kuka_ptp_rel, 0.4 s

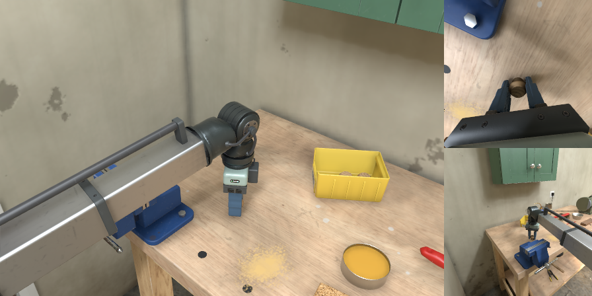R joints -82 98 162 180 0 -98 46, 165 825 900, -1 0 -100, -59 81 0, 33. Camera 606 306 1521, -56 60 -56, 73 68 0

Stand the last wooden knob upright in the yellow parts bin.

PTP_REL {A1 0.26, A2 2.41, A3 10.2, A4 10.0, A5 0.01, A6 -2.42, A7 -0.24}
GRIP(0.0)
